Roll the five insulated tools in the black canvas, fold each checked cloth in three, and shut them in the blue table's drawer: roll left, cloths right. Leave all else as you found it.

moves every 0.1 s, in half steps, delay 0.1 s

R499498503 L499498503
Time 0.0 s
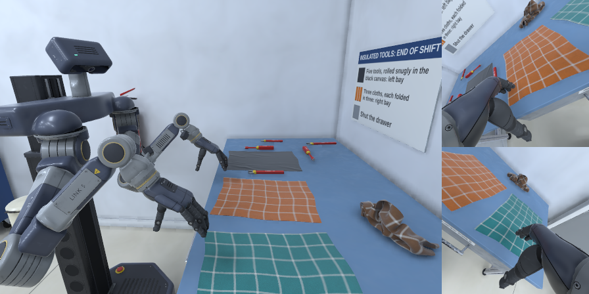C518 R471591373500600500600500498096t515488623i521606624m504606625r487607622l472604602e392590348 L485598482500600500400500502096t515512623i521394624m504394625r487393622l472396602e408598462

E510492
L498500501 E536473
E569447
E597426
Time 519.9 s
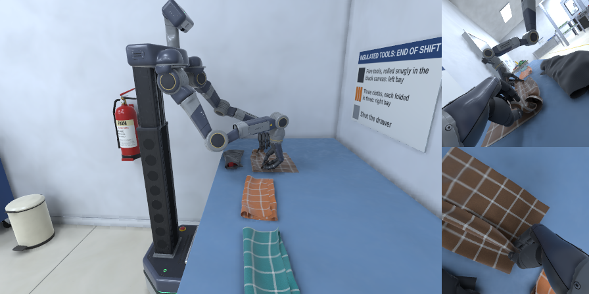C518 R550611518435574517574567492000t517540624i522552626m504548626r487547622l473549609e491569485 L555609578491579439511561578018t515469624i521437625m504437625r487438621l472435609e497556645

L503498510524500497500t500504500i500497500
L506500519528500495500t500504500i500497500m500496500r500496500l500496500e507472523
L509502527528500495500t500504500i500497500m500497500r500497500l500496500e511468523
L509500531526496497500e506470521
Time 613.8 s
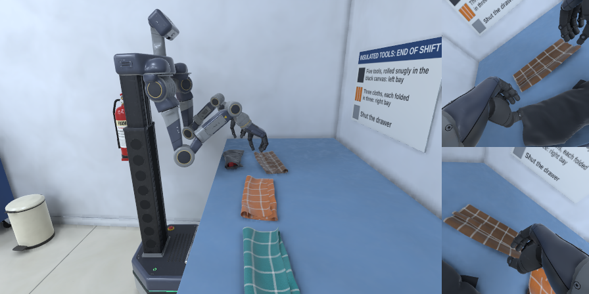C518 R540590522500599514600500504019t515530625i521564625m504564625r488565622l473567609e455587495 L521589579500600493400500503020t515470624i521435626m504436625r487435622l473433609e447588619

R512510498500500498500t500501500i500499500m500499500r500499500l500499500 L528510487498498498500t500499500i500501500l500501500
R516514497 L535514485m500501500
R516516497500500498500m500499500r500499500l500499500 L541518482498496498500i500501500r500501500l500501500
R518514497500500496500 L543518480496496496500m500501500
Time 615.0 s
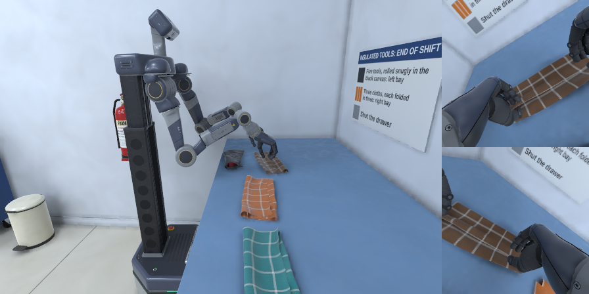C518 R552600521504599514600496504014t515532625i521561625m504562625r488562622l473564609e457586494 L547600567505599488400504497014t515467624i521439626m504438625r487438622l473436609e466583624

R504504500 L512506494
R502500500 L506502498498500498500
R500500500
hold
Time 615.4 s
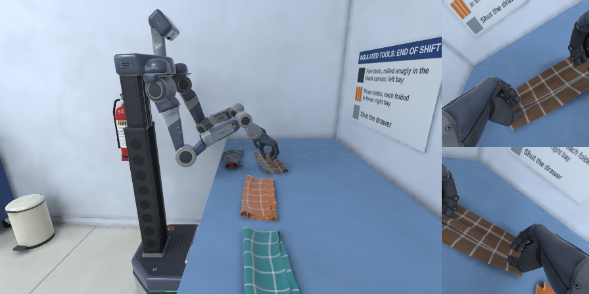C518 R553601521505599515600495504014t515532625i521561625m504561625r488562622l473564609e457586494 L550601566506599486400505497014t515468624i521439626m504438625r487438622l473436609e469582624

L498498500
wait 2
R502502502 L504502500
R508504502r500499500l500499500 L510506498r500501500
R516508501 L516508495
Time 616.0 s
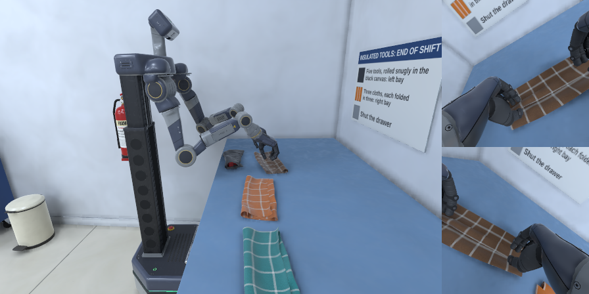C518 R553601521505599515600495504014t515532625i521561625m504561625r488562622l473564609e457586494 L551601566506599486400505497014t515468624i521439626m504438625r487438622l473436609e469582624

R522512501 L520512495
R526516501500500502500 L526516495498500502500
R528518501 L528516495m500501500l500501500
R524518503502500500500 L524516497
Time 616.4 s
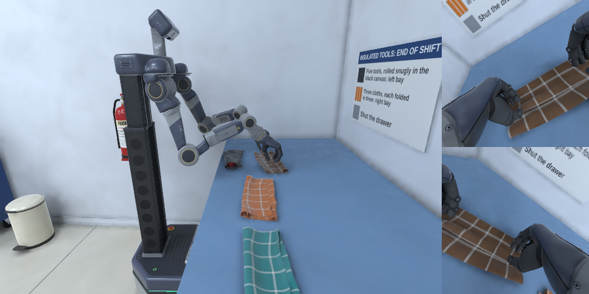C518 R558604521504599514600496504014t515532625i521561625m504561625r488562622l473564609e460585494 L555604565505599486400504497014t515468624i521439626m504438625r487438622l473436609e472580623

R518516501502500500500 L518516497498500500500t500499500
R510514500 L510516498
R504514500 L502516500
R498514500 L498514500
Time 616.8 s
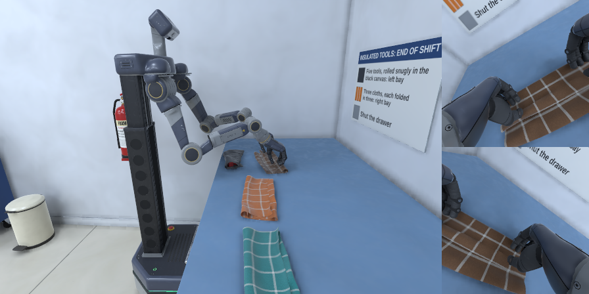C518 R563608521503599515600496504014t515532625i521561625m504561625r488562622l473564609e463584494 L560608564504599485400503496013t515467624i521439626m504439625r487438622l473437609e475579623

R498514500 L498514500
R498514500 L498514500
R498514500 L498514500
R498510500 L498510500
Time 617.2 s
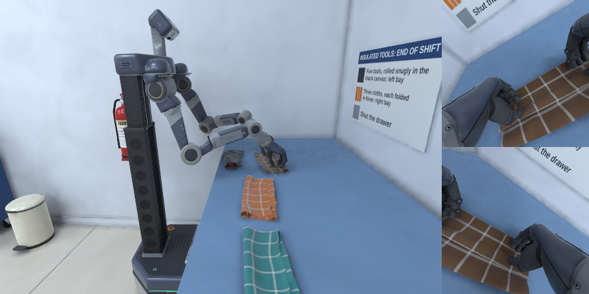C518 R563611521503599515600496504014t515532625i521561625m504561625r488562622l473564609e462585494 L560611564504599485400504497013t515467624i521439626m504439625r487438622l473437609e473580622

R498508500 L498508500t500501500
R498506500 L498506500
R498504500 L498504500
Rt499500500
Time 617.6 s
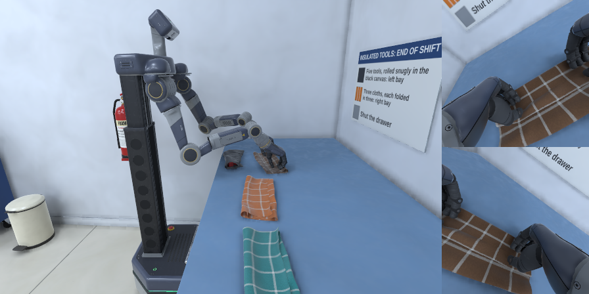C518 R563613521503599515600496504014t515532625i521561625m504561625r488562622l473564609e462585494 L560613564504599485400504497012t515466624i521439626m504439625r487438622l473437609e473580622

Rm500499500
hold
Lt499502501
Rt499499499i500502500m500502500r500502500l500502500 Lt499504501i500499500m499497500r500498500l500498500
R496502500t499498499 L496502500t499505501
R494502500t500496500i500503500m500504500r500503500l500503500 L494504500t499507501i500497500m500496500r500497500l500496500
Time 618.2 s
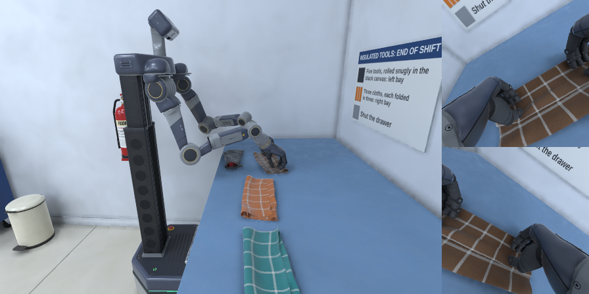C518 R563613521503599515600496504015t515532624i521562625m504562625r488562622l473565609e462585494 L560613564504599485400504496014t515467624i521438626m504438625r487437622l473436609e473580622

R492502500t500496500m500504500 L492504500t499507500
R492502498t500493500i500503500m500506500r500504500l500503500 L490504500t499509501i500497500m500497501r500497500l500497500
R492500498 Lt499509500i500497499m500498500l500498500
Rt499491501i500504500m500506501r500504500l500504500 L492502500t499511501i500496500m500496500r500496500l500497500
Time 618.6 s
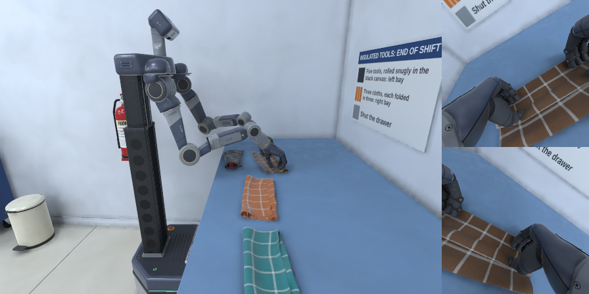C518 R562613521504599515600496504021t515529623i521565625m504566625r488566622l473568609e461585494 L559613564504599484400504496021t515471624i521435626m504435625r487434622l473432609e472581622

R494502500t499492501m500505501 L492504500m500495500l500497500
R492502500t499491501i500504500m500507500r500503500l500504500 L492504500t499510500i500496500m500494500r500496500l500496500
Rt500492501 L492504500t499509500e500498506
R494500498t500491501i500503500m500507501r500504500l500503500 L492504500t499511500i500496500m500494501r500496500l500496500
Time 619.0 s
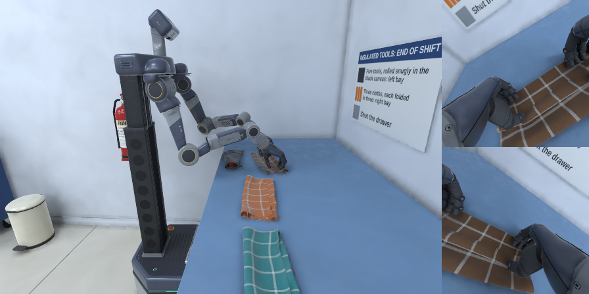C518 R561613521504599515600496504033t515522624i521570625m504571625r488570622l473572609e460585494 L558613564504599484400504496030t515476624i521431625m504431624r487430622l473428609e471581622

R494502498r500503500 L494502502m500494501
R494502500t500493500i500503500m500506501r500504500l500503500 L492504500t499512500i500495500m500492501r500496500l500497500
R492502500 L492504500t498511501i500496500m500492501r500498500
R492502500500500502500i500502500 L492504500t498511501i500498500
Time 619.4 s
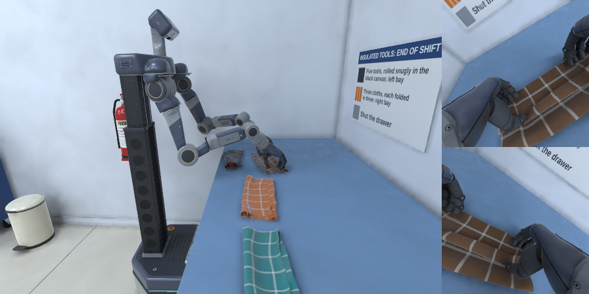C518 R560613521504599515600496504041t515518624i521573625m504576625r488574622l473576610e459586494 L557613564504599484400504496039t516481623i521427625m504427625r487426622l473424609e471581623

Rm500502500 Lm500495501
Rt500502500i500498500m499500500r500495500l500496500 Lt499498500i500501500m500501500r500504500l500504500
Rt500511499i500495499m500497500 Lt500490499i500504499m500504499
Rt501517498i500493499m500496500 Lt500485498i500506499m500505499
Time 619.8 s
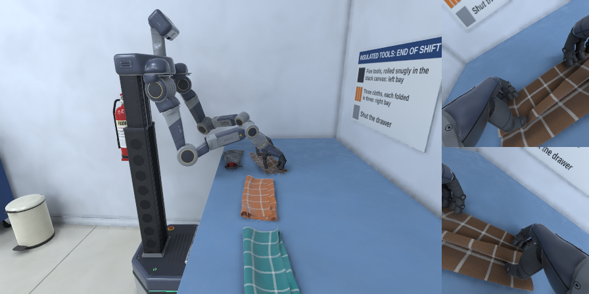C518 R559613521503599515600496504044t515517624i521573625m504578625r488572622l473574610e459586494 L557613564504599484400504496043t516483624i521426625m504423625r487428622l473426609e471581623

Rt501514498i500494499m500496500 Lt500488498m500504499r500502500l500502500
R498500500t500507499m500496500r500497500l500497500 L498502502t500494499i500503500m500504500r500502500l500502500
Rt499500500m500496500r500496500l500496500 Lt500500501r500503500l500503500
Rt499497501i500500501l500496500 Lt500503501r500503500l500503500
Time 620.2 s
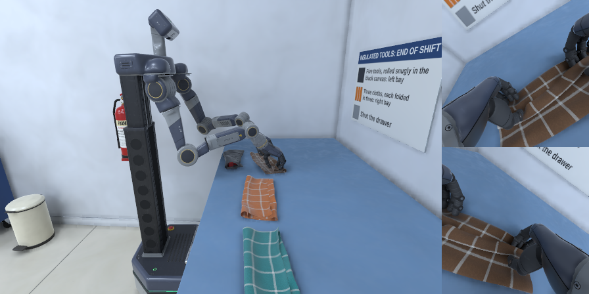C518 R559613521503599515600496504023t516531622i521566624m504574625r488568622l473571610e459586494 L557613564504599485400504497026t516470622i521432624m504428624r487431622l473429609e470581623

Rt500496501r500497500l500497500 Li500500501r500503500l500503500
Rt500497501 Lt499503501i500499501l500503500
Rm500499500r500498500l500498500 Lt499503501r500502500
Lm500501501
Rt500499500 Lm500502501l500501500
Rt500498500i500502500r500501500l499502500 L496500500r500501500
R496498502502498500500t500496500i500504500m500501500r500505500l499505500 L496496498500498502500r500501500l500501500
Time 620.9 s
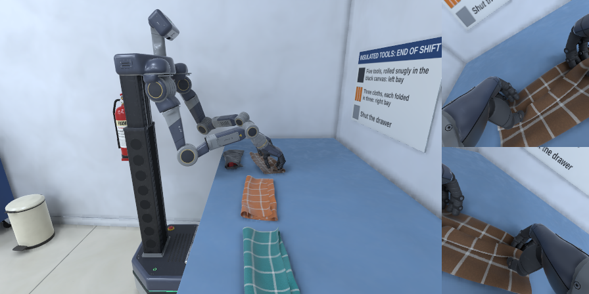C518 R559613521503599515600497504027t515527624i521566625m504571625r488564622l473566610e459586494 L557613564504599485400504497027t516473624i521432625m504429625r488435622l473433609e470581623

R494494502t500494500i500507500m500502500r500509500l500509500 L496492496500496500500i500501500r500501500l500501500
R494492502500496500500t500497500i500504500m500501500r500506500l500506500 L498486496500496500500r500501500
R494492502 L496484498500496500500m500501500
R492496500500498500500t500502500i500498500m500498500r500498500l500498500 L496484500r500501500l500501500
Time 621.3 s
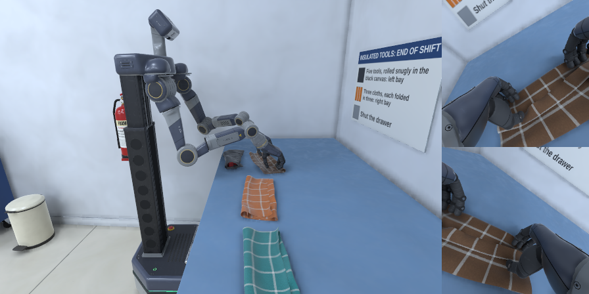C518 R559613521502599516600497506036t515522624i521572625m504573625r488572622l473574610e458586494 L557612564504599485400503494028t515475624i521433625m504431626r488436622l473435609e471581622

R492498500500498500500t500503500i500499500m500500501r500496500l500495500 L496486500t500506500i500493500m500495500r500489500l500491500
R492498500t500501500i500498500m500499500r500498500l500499500 L496486500m500494500
R492500500i500499500m499500500r500497500l500497500 L496486500l500491500
R492500500t500505500i500497500m500498500r500497500l500497500 L496488502r500497500l500495500
